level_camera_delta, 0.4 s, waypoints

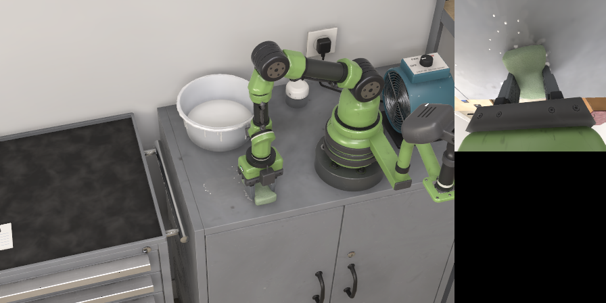R 63 1332 1209, -1 100 0, 92 1 39, 41. Camera 1347, -1 71 71, 100 1 0

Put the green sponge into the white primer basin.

R460501545501500499499
